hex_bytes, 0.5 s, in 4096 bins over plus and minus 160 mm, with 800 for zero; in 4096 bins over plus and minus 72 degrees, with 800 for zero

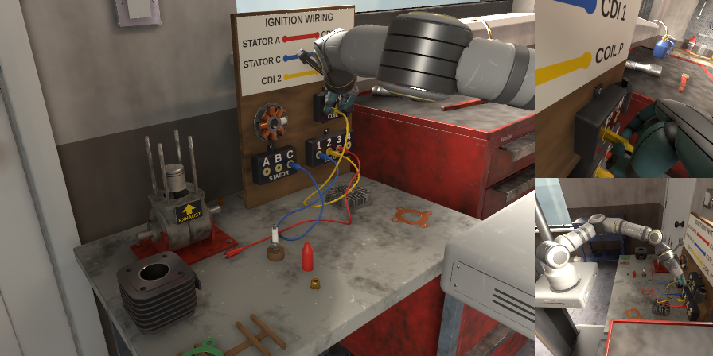R 139 251 948, -30 86 40, 80 0 60, 1, tips 16 29 90, 15 48 92, 6 38 52. Base. Camera 440, -2 39 92, 100 5 0

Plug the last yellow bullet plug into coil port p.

80C80578F800800800EDF7DF6BF8C57B893E8E5800800800800800800
